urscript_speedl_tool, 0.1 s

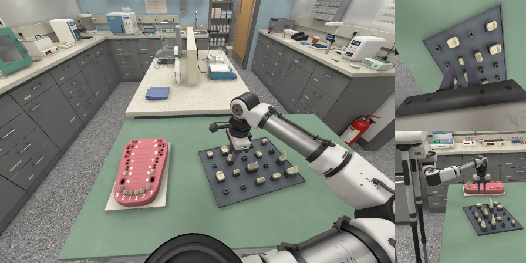R 138 457 372, 0 100 0, -13 0 99, 26. Base. Head -3 42. Camera 609, 0 67 74, 100 0 0

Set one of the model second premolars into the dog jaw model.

speedl(in_tool([-0.091, -0.013, 0.078, -0.01, 0.02, -0.23]), a=5)
rq_move(195)
set_base([0.000, 0.000, 0.00])
set_head([0.00, 0.00])
